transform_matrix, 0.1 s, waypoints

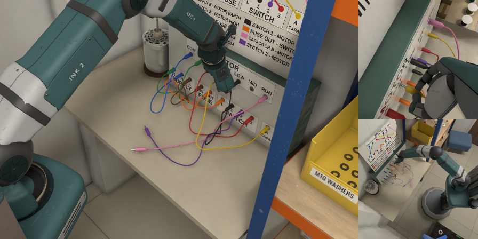R 681 -256 974, 65 32 -69, -40 -63 -66, 0, tips 16 35 107, 19 54 110, 7 45 63. Base. Camera -258 -393 1717, 69 19 -70, 27 -96 1
matrix: 0.649 -0.401 0.647 0.681 -0.707 -0.631 0.318 -0.256 0.281 -0.664 -0.693 0.974; gripper: 0.000; thumb: 0.016 0.035 0.107; index: 0.019 0.054 0.110; middle: 0.007 0.045 0.063
base: 0.000 0.000 0.000

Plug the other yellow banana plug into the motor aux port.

matrix: 0.647 -0.403 0.648 0.684 -0.710 -0.628 0.319 -0.256 0.278 -0.666 -0.692 0.974; thumb: 0.020 0.055 0.095; index: 0.023 0.035 0.094
